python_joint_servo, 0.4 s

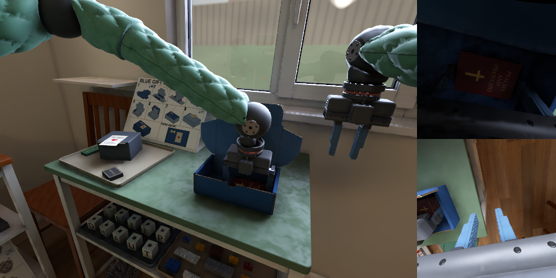R joints 108 59 -101 92 99 -94 24, 818 -453 931, 0 1 -100, 15 -99 -1, 32. L joints 115 -6 -125 82 115 -59 84, 782 -249 779, 13 2 -99, 16 -99 0, 109. Torso joints 467. Base. Camera 306 -401 1121, 80 48 -37, 52 -85 2
right.servo_j([1.884, 1.026, -1.758, 1.605, 1.730, -1.639, 0.424])
right.gripper.move(0.032)
left.servo_j([2.007, -0.099, -2.187, 1.430, 2.011, -1.030, 1.463])
left.gripper.move(0.109)
torso.move(0.467)
base.move(0.000, 0.000, 0.000)

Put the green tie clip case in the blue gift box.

left.servo_j([2.016, -0.094, -2.177, 1.431, 2.016, -1.043, 1.459])
left.gripper.move(0.110)
